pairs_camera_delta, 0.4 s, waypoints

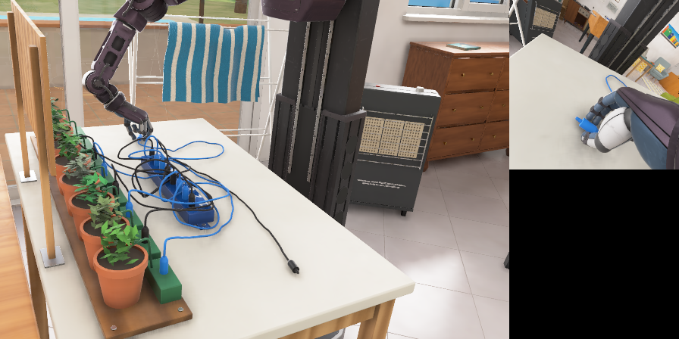R -341 -98 1449, -2 84 53, 100 -3 8, 17, tips 13 25 104, 20 55 105, 6 55 105, -8 34 55, -18 33 50. Base. Camera 536, 9 -91 -40

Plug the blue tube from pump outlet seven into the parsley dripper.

position x=+1 y=+3 z=+3 rotation rx=+0.0 ry=+0.2 rz=-0.5 grip=-7 thumb thumb_x=+1 thumb_y=+4 thumb_z=-1 index index_x=+0 index_y=-2 index_z=-1 middle middle_x=+0 middle_y=-3 middle_z=-1 ring ring_x=+0 ring_y=+0 ring_z=+0 little little_x=+0 little_y=+0 little_z=+0 | base forward=+0 left=+0 turn_left=+0.0
